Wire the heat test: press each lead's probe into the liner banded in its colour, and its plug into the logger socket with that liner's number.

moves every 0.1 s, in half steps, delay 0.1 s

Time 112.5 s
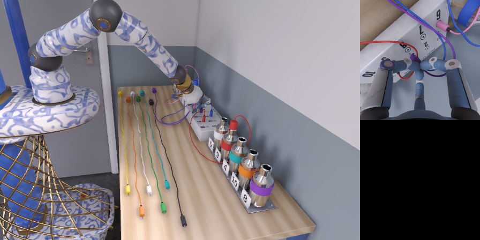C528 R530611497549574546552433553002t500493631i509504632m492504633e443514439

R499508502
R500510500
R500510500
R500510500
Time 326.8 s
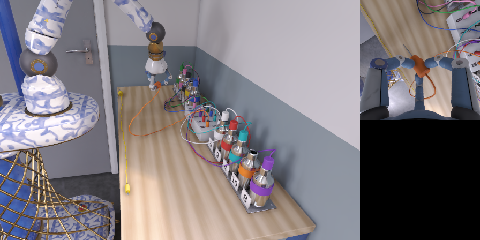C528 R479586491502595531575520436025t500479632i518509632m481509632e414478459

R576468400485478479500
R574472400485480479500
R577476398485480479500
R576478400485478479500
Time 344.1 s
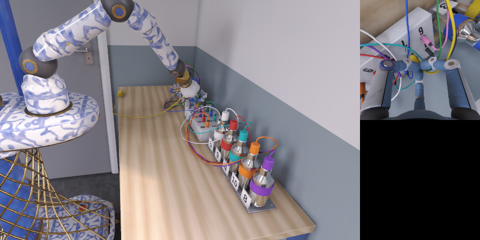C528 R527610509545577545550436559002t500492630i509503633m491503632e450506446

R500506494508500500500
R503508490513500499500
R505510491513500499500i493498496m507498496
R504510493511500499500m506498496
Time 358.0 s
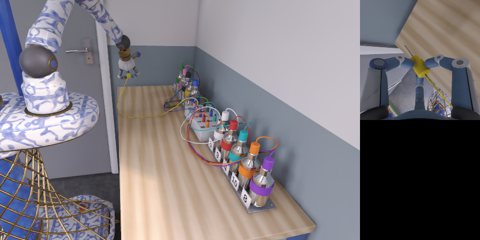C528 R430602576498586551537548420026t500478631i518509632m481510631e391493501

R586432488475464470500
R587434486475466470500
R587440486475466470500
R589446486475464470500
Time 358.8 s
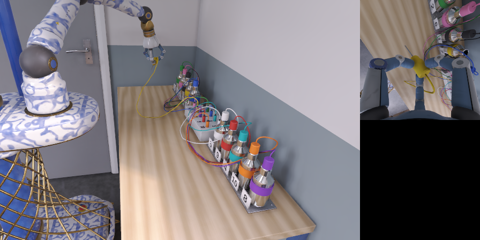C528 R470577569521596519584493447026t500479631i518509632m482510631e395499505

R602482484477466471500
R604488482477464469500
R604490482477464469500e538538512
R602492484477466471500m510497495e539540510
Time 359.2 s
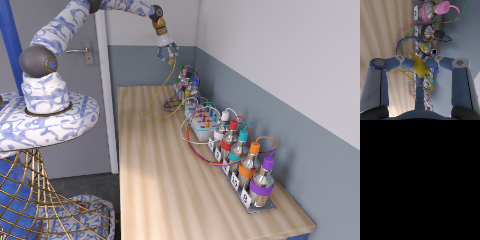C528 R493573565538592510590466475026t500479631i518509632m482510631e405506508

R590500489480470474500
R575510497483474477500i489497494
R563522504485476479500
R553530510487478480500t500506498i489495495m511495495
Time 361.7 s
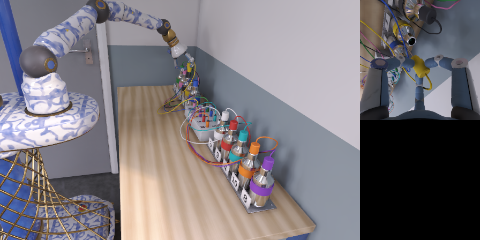C528 R516580561560580508579440513025t500479632i518509632m481509632e413516511

R520498518
R512500509
R503500503500500500500
R500500500
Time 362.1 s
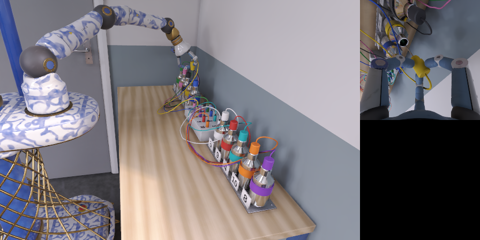C528 R521579565560580508579440514025t500479632i518509632m481509632e418521511

hold
hold
hold
R500514500
R500528500
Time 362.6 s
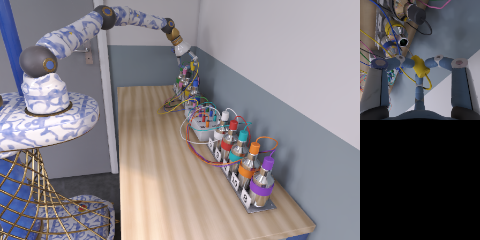C528 R521579565559580508579440514025t500479632i518509632m481509632e419521511

R500536500
R500538500502500501500
R501536498
R501532498
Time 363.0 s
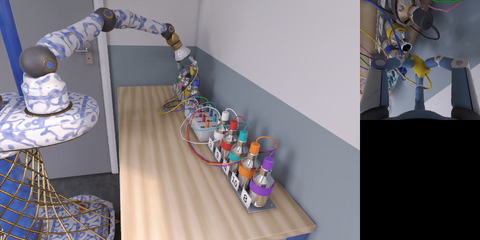C528 R521587565559580508579440513025t500479632i518509632m481509632e419524512

R498526499
R498526499
hold
R501512498
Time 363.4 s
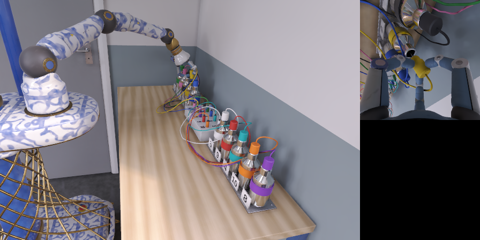C528 R521592565560580509579440513025t500480631i518510632m481510632e419526513

hold
hold
R502504499t500504498i490494495m511495495
R502498499t500499500i496498498m505498498
R502498501t500494501i503502500m498503500
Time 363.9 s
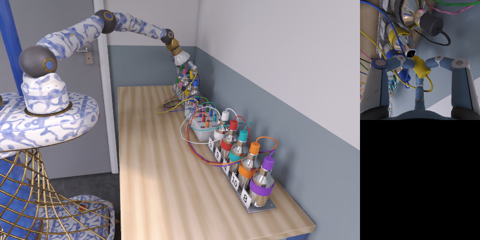C528 R521592565559580509579440513026t500480632i518510632m481510632e419526513

R500498500t500492501i506504500m495504500
R502498499499500504500t500492501i506505500m495505500
R505494497498500508500t500496500m495504500
R507492498498500508500t500499500i502502500m498502500
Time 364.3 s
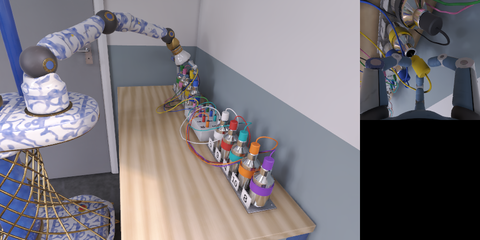C528 R521592565558581508580442513039t500472633i524513632m477513632e420526513

R507492498500500508500
hold
Ri499500500m501499500
Rm501499501
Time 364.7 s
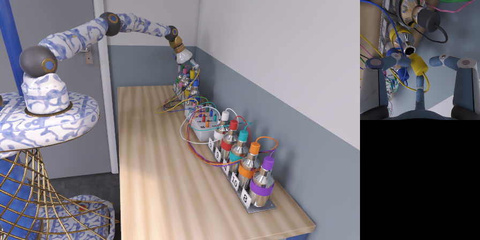C528 R522590564554584508583445514041t500472633i525514633m476514632e424527511

Rt500506500i496497500m504498500
Ri496497500m504498500
Ri496497500m504497500
Rt500497500i496498500m504497500
Ri499500500m504497500
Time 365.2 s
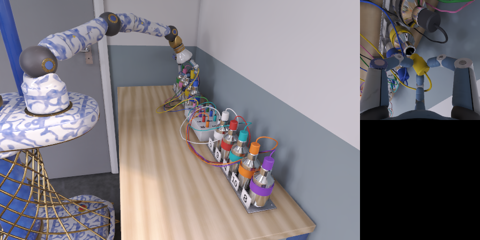C528 R522590564554584508583445514032t500476633i521512633m479512633e424527511

Rt500497500m504498500
Rt500505497i493496496m506497496
Rt500516492i481489487m518490487
Rt500523486i472484475m526485475
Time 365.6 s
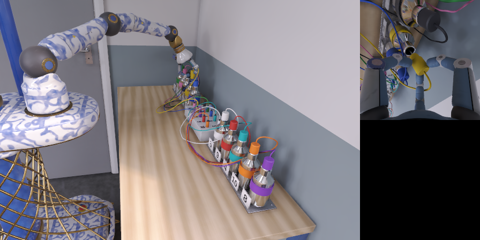C528 R522590564554584508583445514029t500476632i520511632m482510632e424527511

Rt500524485i470483472m528485473
hold
Rm528485474
Rt500524484
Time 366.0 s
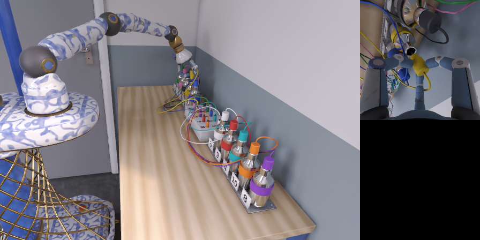C528 R521591564553584507583446514026t500477631i518510631m483509631e424527511

Ri470484473
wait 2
R506508500
R508518500t500525483i470483472m529484473
R508526500
R506534500
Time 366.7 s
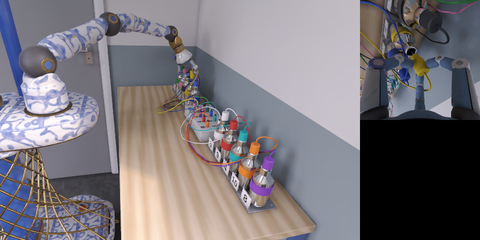C528 R521591564553584508583446514026t500478631i518511631m484509631e424528511

R506542500t500523486
R508546500
R506540500
R506538500
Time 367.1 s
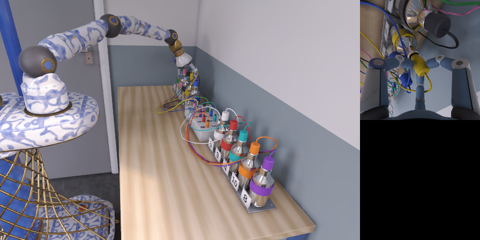C528 R521596564553584508583446514026t500478630i518511631m484510631e424530511

R508540500
R508536500
R509530498
hold
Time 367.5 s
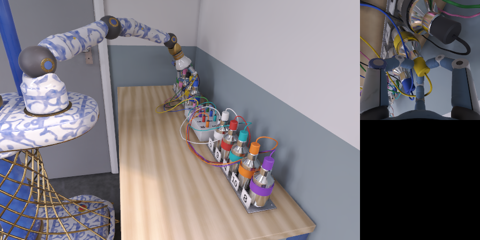C528 R521600564554584508583446514025t500479630i518511631m484510631e424531512

hold
R511516499
R510504501i470482474m528483474
R510502501t500516491i477486482m521487482
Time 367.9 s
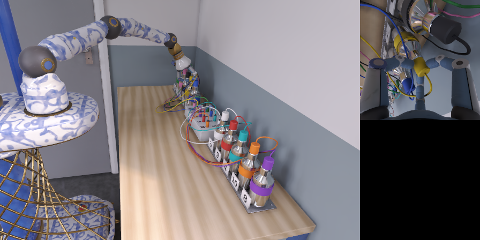C528 R521600564553584508583446514025t500478631i518511631m484510631e424531512

Rt500504498i492496495m506497495
Rt500494502i505503501m493504501
Rt500493502i507505501m491506501
Rt500493502i507506501m490507502
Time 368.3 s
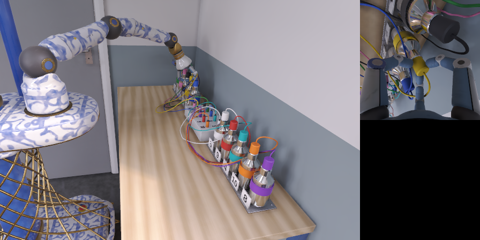C528 R521599564553584508583446514030t500475631i520511632m481510631e424531512

Rt500495502i505504501m492506502
R502504499t500495502i502501500m494504501
Ri500499500
hold
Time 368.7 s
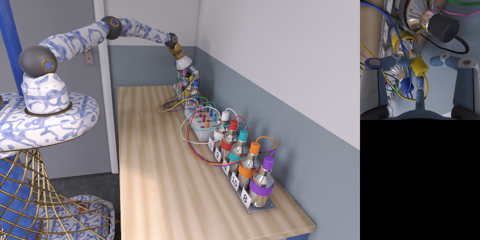C528 R522599564554584508583446513045t500472631i526515633m472516633e424531512

R501500498t500496503m499500500
R493484496m501500500
R484464498t500501500m501499499
R472446497t500503499m502499499e468458504
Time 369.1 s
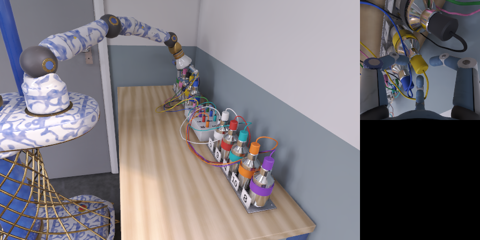C528 R521597564554584508583445514047t500468634i526514633m472517633e423529512

R465438493t500501499i498499499e458448501
R451432489499500504500t500505498i492496496m508496497
R439434480498500506500t500497502i504503503m497501503
R434444451498500508500t500493506i511507510m491505510
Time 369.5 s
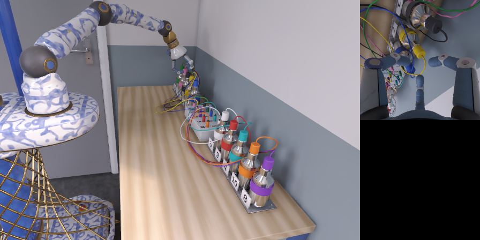C528 R512583562553585508583447514039t500471632i522513631m476514631e415518511

R434458422497502510500t500484514i517510515m485508515
R446476401497502510500
R456492387495500511500
R461498382495500511500i502501502
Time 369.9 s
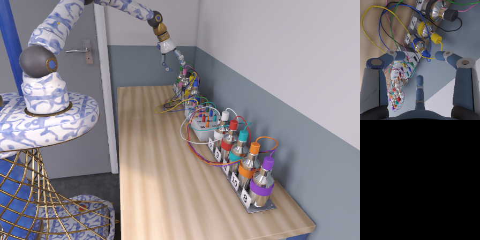C528 R498576544548588507586452514072t500456646i538522645m461522646e402498503

R461498382497502510500t500499500
R463496384497502510500
R464498387497500510500e482454435
R469498401497500510500
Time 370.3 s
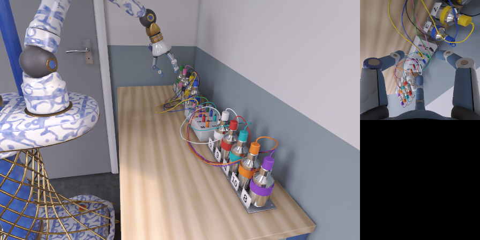C528 R490576519542591507589458515074t500455647i539523646m461522646e398484487

R474498420496502507500
R483500446497502505500
R490500468
R495500480
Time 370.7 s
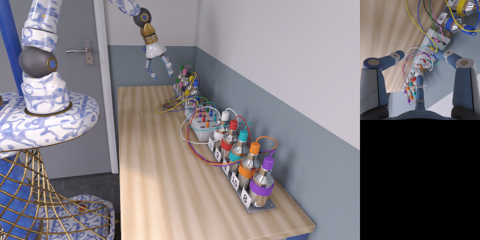C528 R484576504538592506591462515074t500455647i539523646m461522646e395477476

R497498487499500502500
hold
hold
hold
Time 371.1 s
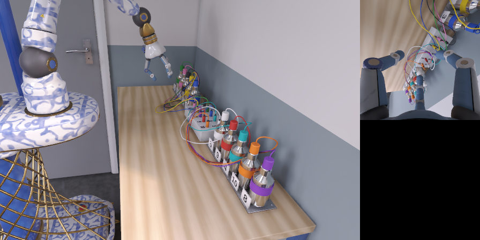C528 R484575501537593505592463515074t500455647i539523646m461522646e395476474

hold
hold
hold
hold
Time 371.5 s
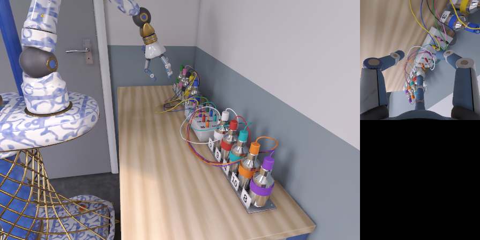C528 R484576501537593505592463515074t500455647i539523646m461522646e395476474

hold
hold
hold
hold
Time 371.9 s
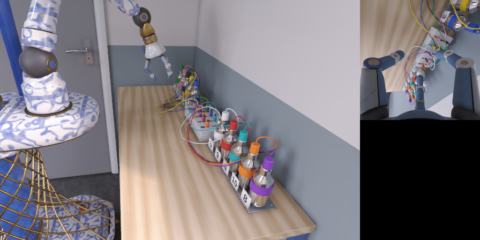C528 R484576501537593505592463515074t500455647i539523646m461522646e395476474

done
